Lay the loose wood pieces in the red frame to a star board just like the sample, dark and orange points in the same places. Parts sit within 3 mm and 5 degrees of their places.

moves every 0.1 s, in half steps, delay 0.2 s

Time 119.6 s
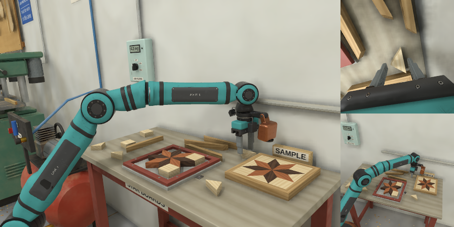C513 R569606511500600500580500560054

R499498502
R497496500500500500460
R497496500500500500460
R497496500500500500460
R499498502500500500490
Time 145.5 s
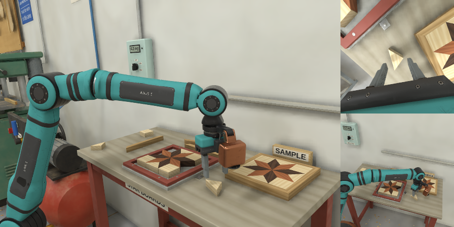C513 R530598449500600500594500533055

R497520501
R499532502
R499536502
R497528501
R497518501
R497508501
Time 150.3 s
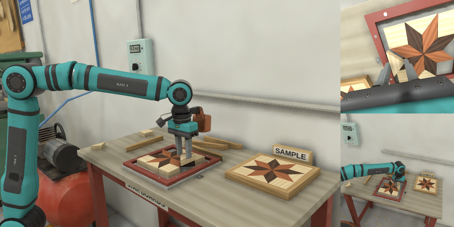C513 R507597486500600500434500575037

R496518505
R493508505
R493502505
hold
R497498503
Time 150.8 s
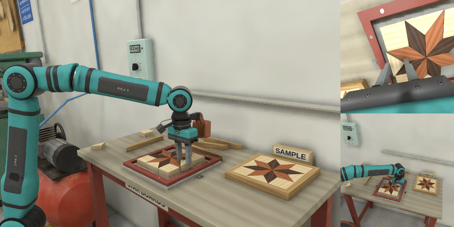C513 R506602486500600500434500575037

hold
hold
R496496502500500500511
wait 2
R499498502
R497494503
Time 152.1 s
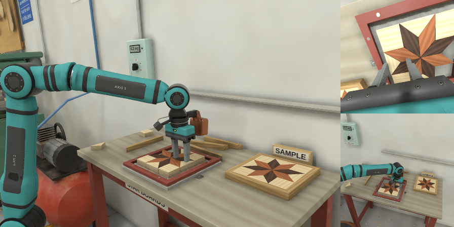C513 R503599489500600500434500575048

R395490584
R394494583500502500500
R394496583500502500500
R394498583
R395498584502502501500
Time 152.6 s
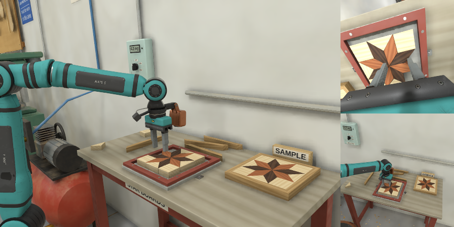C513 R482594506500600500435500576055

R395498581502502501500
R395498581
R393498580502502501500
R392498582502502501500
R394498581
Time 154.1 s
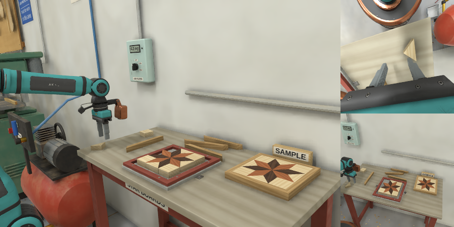C513 R415596558500600499438501578055

R490504510
hold
hold
hold
hold
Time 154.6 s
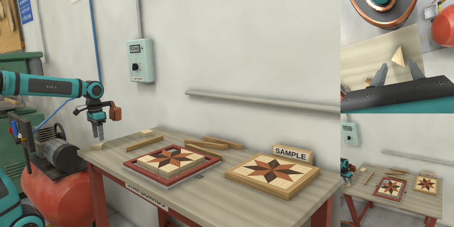C513 R409598564500600500439500579055

hold
R498498499
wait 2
R497510498
R497524498
R497536498
R498536499
R498530499
R498520499
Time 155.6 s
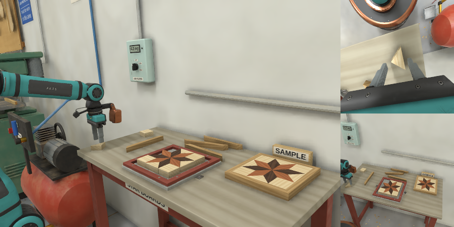C513 R408602563500600500438500579055

R498510499500500500500
hold
hold
R498498499500500500460
R498498499500500500460
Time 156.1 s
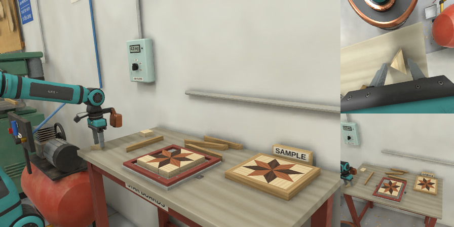C513 R408606563500600500438500579055

R498498499500500500460
R498498499500500500490
R498498499500500500490
R498498499500500500490
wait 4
R497492500
R498482499
R500458500
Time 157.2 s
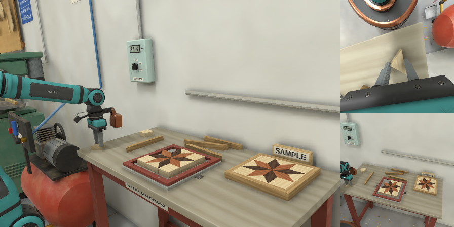C513 R408606563500600500438500579037

R505438496
R521426486
R541430471
R568450452500498500500
R591470439
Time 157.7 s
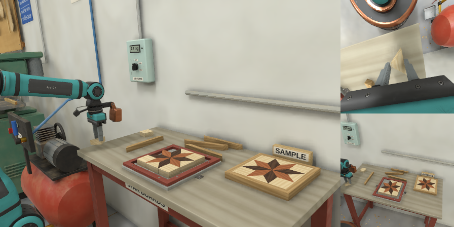C513 R409598563500600500438500579037

R604488429498498499500
R610496426498498499500
R611498425498496499500
R611498425
R611500423497496497500
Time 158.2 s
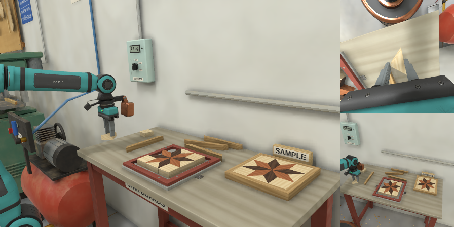C513 R428591550499600501438499578037

R612500423
R610500423
R610500425498498499500
R610502425498496499500
R609504427
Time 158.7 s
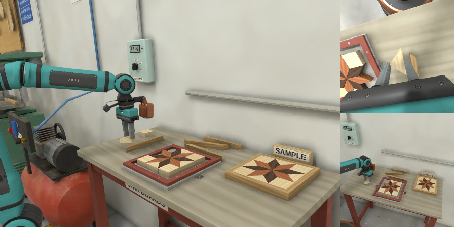C513 R452591534499600500436499577037

R604512430498496499500
R590520438
R565520456
R539516473
R516506488
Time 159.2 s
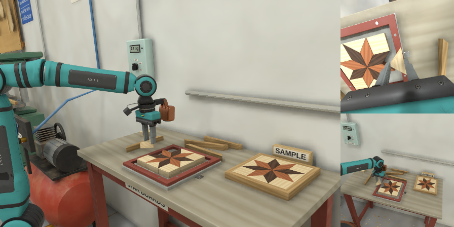C513 R475593519499600500434499575037

hold
hold
hold
R497510503
R497520503
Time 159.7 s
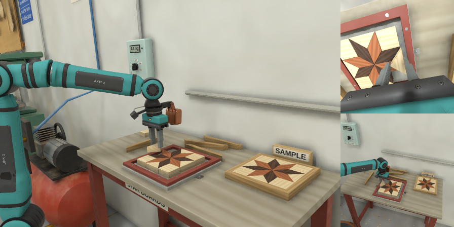C513 R481595515500600500434500575037

R497530503
R499530502
R498524499
R501516496
R502508494
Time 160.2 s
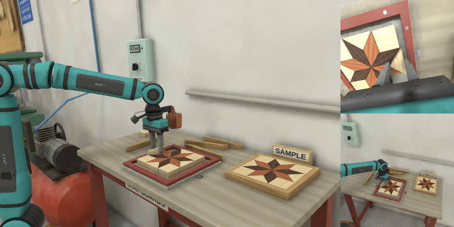C513 R481600516500600500434500575037

hold
R500500497
hold
hold
R500498500500500500511
hold
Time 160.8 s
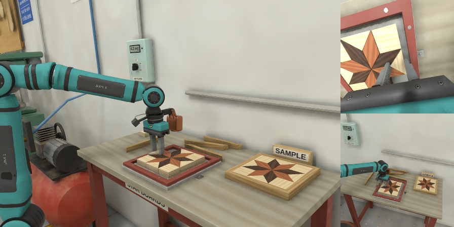C513 R481602515500600500434500575037

hold
hold
R497494503
R495486509
R492472530
R484458561500502500500
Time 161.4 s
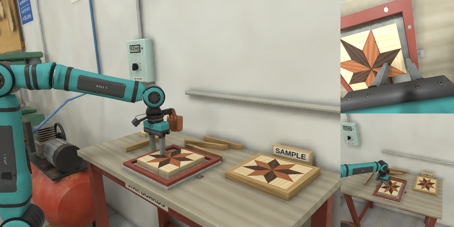C513 R481602515500600500434500575048

R478456595500502500523
R471466618500504500500
R470480630501504498500
R469492634501504498500
R469496636502504501500
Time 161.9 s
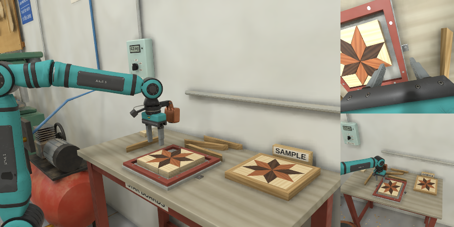C513 R478595529500600499435500576071

R468498638502504501500
R468498637502506501500
R467500636
R468500636503506500500
R469500636
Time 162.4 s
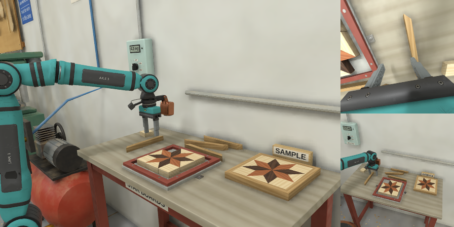C513 R472594558500600499437501578071

R468500635502506501500
R470500635
R470506630502504501500
R471516623503504500500
R477520599
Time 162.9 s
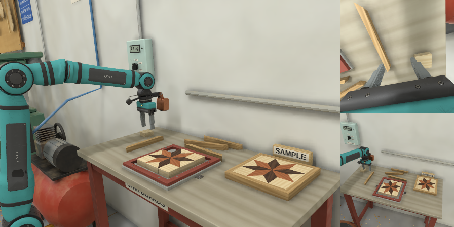C513 R465594588500600499440501580071

R483518567
R493512534502502501500
hold
hold
R498498499
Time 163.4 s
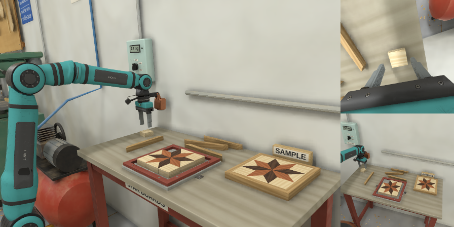C513 R461598607500600500442500581071

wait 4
R500496497
hold
hold
R498510496
R499522494
R499534494
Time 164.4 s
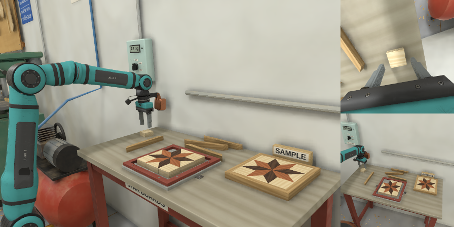C513 R461598608500600500442500582071

R500534497
R498528499
R498518499
R498508496
hold
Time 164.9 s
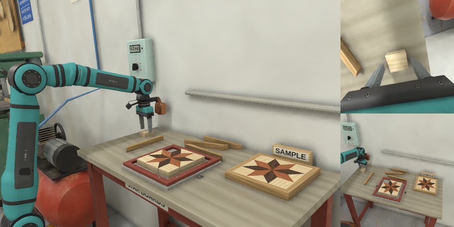C513 R461605608499600500442500582071

R500498497
hold
R498498499500500500460
R498498499500500500460
R498496499500500500460
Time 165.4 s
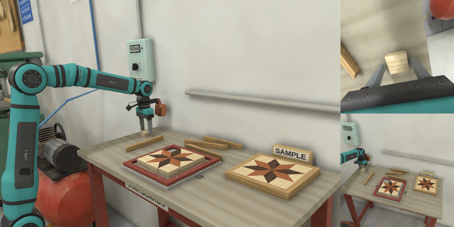C513 R461606607499600500442500582069

R500496497501500498490
R500496497501500498490
R498498496500500500490
R498498499
hold
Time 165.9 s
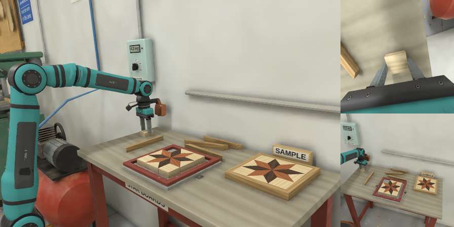C513 R461606607500600500442500582053

hold
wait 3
R500490497
R500480497
R499456494
R500436490500504500500
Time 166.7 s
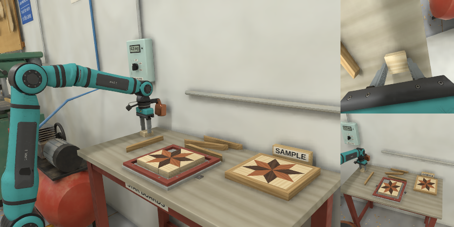C513 R461606608499600500442500582053

R508424471501514498500
R519428448500526500500
R535448415500542500500
R545470391500552500500
R550486377498560499500
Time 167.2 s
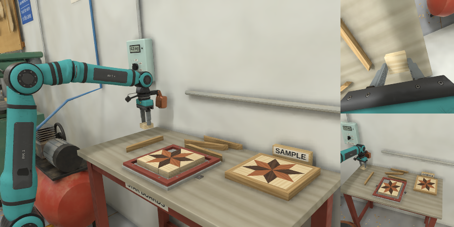C513 R463593602500600500450500587053

R550494374498562499500
R550498373498564499500
R551498372498564500500
R552498371498564500500
R553498371498564500500
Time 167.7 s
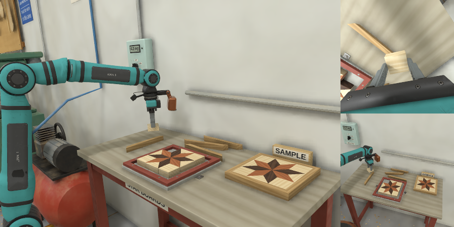C513 R474591576500600501494499600053

R551500373498564498500
R552500372498564498500
R551500373498564499500
R551502374498562501500
R549512380498558501500
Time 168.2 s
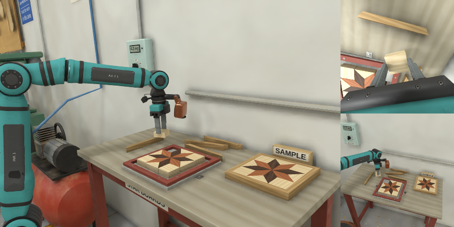C513 R485591549500600501541499591053

R543520394497552499500
R531520423499538498500
R516514453499524499500
R507506479
hold
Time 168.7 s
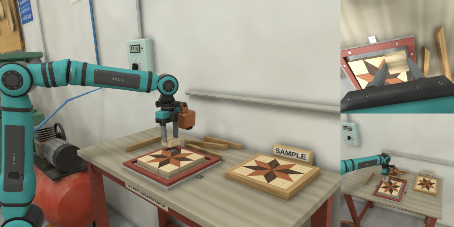C513 R495594527500600501573500569053

hold
R499498501
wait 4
R497498503
hold
hold
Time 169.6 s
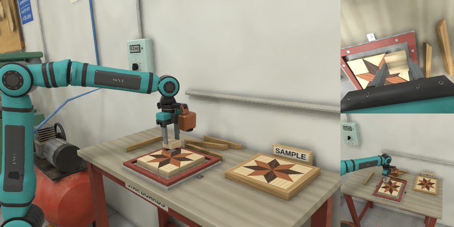C513 R496595525500600500574500567053

hold
hold
R497508500500502500500
R497520503
R497530503
R499530502
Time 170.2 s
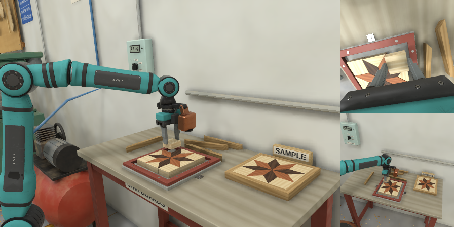C513 R495596525500600500575500566053

R497524497
R497516495
R497508492
R498502493
R500500494
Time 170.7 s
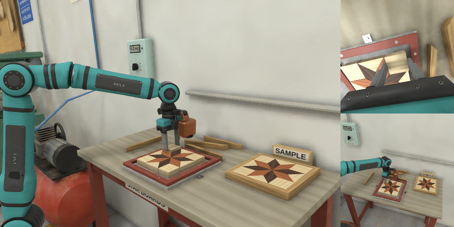C513 R495601525500600500575500566053

hold
hold
R497498500
hold
R497498500500500500511
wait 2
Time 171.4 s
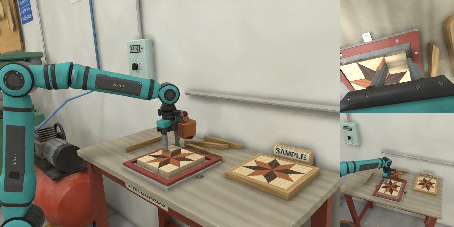C513 R495602524500600500575500566053

hold
R499496502
R503490503500498500500
R512482508
R532470521500492500500
R557460538500488500470
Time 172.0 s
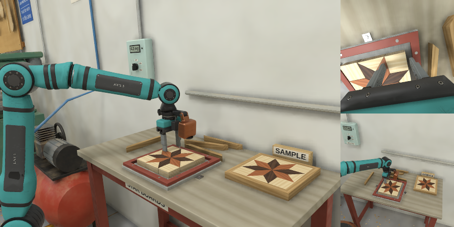C513 R495602524500600500575500566064

R583464554500482500500
R599476564500480500500
R606490569500478500500
R607498570501478499500
R601508563502480499500
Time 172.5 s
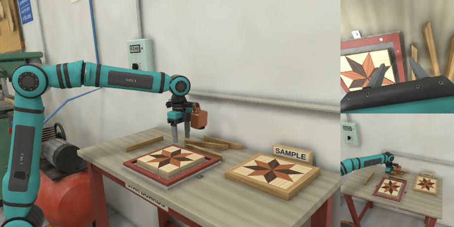C513 R509595533499600500568501573064

R588514557500482497500
R563516543500486497500
R538510525
R514502510502496499500
R504500502
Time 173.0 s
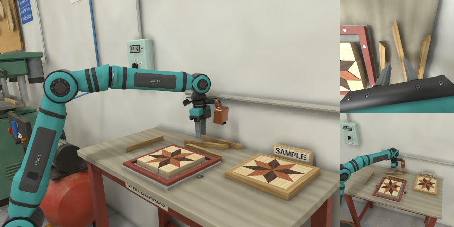C513 R530598546500600499557501582034

hold
hold
R498510501
R498520501
R498534501
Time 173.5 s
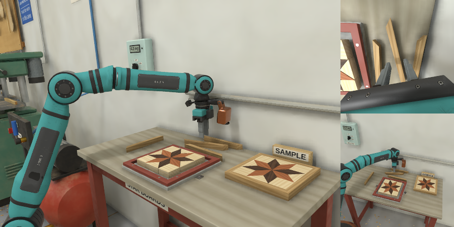C513 R532598547500600500555500583034

R498536501
R498530501
R497520499
hold
hold
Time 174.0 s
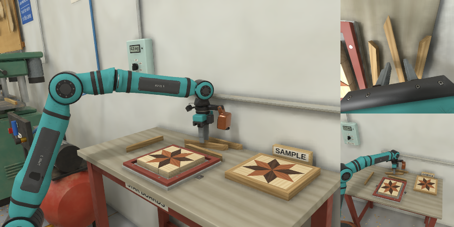C513 R532605548500600500555500583034

hold
R498498501500500500466
hold
hold
hold
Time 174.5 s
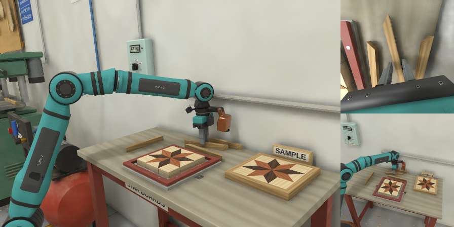C513 R532606547500600500555500583017

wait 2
R497492499
R497482499
R497458499
R493438497500496500500
R476426489500486500500
R455430479500472500500
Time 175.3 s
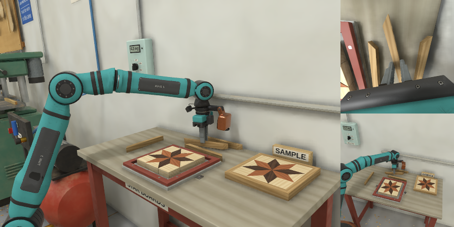C513 R532604548500600500555500583017

R425448464500452500500
R403470454500436500500
R388486447500426500500
R383492444500422500500
R381496443500420500500
